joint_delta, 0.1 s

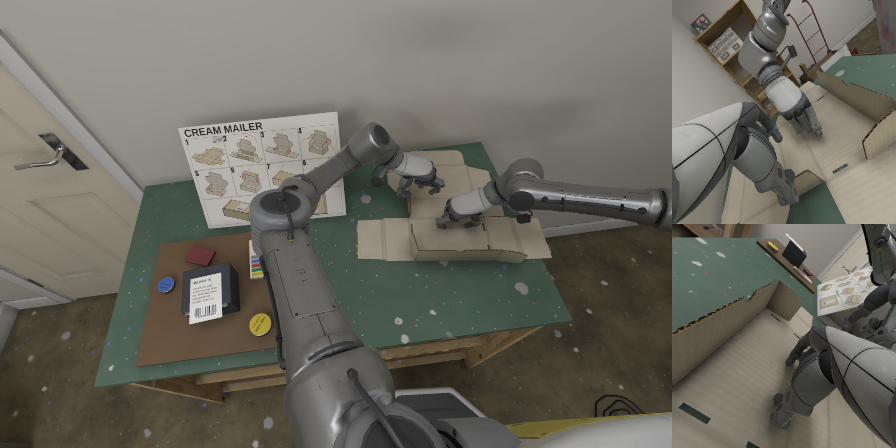R joints 57 42 -74 95 85 -42 -33, 617 -63 7, 6 1 -100, 4 100 1, 30, tips 15 19 122, 16 83 124, 6 47 80, -11 44 72. L joints 68 36 -83 55 -41 54 92, 682 39 89, 0 -16 -99, 7 98 -16, 29, tips 15 -19 122, 16 -82 123, 7 -47 80, -11 -43 71. Torso joints 797. Base. Camera 133 251 823, 54 3 -84, -4 -100 -6

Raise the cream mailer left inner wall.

R494493493490499501494497t500503502i501501503m500500500r500500500 L469555522539512514469499t500500500m500500500r500500500 T499 B500500500
